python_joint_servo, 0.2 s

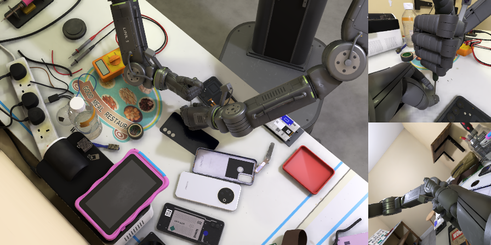R joints 46 49 -86 76 6 68 134, 422 -128 128, -57 82 10, 82 56 13, 0, tips 58 78 67, 20 36 49, 5 35 43, -11 34 38, -24 31 41. L joints 54 0 -82 49 110 -45 -21, 463 -168 12, -54 -35 -77, -55 84 0, 6, tips 13 -26 105, 13 -52 106, 5 -37 62, -9 -33 55, -18 -33 50. Torso joints 717. Base. Camera 1045 67 1380, -36 -16 -92, -34 94 -3
right.servo_j([0.799, 0.862, -1.497, 1.320, 0.102, 1.191, 2.336])
right.gripper.move(0.000)
right.move_thumb(0.058, 0.078, 0.067)
right.move_index(0.020, 0.036, 0.049)
right.move_middle(0.005, 0.035, 0.043)
right.move_ring(-0.011, 0.034, 0.038)
right.move_little(-0.024, 0.031, 0.041)
left.servo_j([0.949, -0.005, -1.429, 0.854, 1.924, -0.782, -0.367])
left.gripper.move(0.006)
left.move_thumb(0.013, -0.026, 0.105)
left.move_index(0.013, -0.052, 0.106)
left.move_middle(0.005, -0.037, 0.062)
left.move_ring(-0.009, -0.033, 0.055)
left.move_little(-0.018, -0.033, 0.050)
torso.move(0.717)
base.move(0.000, 0.000, 0.000)

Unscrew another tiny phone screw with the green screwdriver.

right.servo_j([0.803, 0.862, -1.496, 1.321, 0.102, 1.190, 2.340])
right.move_thumb(0.054, 0.081, 0.067)
right.move_index(0.020, 0.038, 0.046)
right.move_middle(0.004, 0.038, 0.044)
right.move_ring(-0.011, 0.036, 0.038)
right.move_little(-0.024, 0.032, 0.039)
left.servo_j([0.946, -0.006, -1.428, 0.852, 1.924, -0.782, -0.371])
left.gripper.move(0.005)
left.move_thumb(0.011, -0.027, 0.104)
left.move_index(0.013, -0.053, 0.105)
left.move_ring(-0.009, -0.034, 0.055)
